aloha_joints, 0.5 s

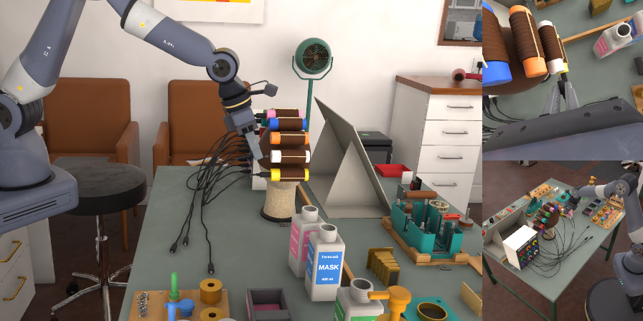R joints 55 39 77 4 41 -9, 405 -469 218, 26 -29 -92, -74 -67 0, 12. Torso joints 524. Base. Camera -439 -1042 545, 76 56 -32, 60 -80 4
[0.954, 0.686, 1.343, 0.070, 0.719, -0.160, 0.11, 0.524, 0.000, 0.000, 0.000]

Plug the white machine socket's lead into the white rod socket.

[0.950, 0.735, 1.260, 0.066, 0.750, -0.158, 0.00, 0.524, 0.000, 0.000, 0.000]
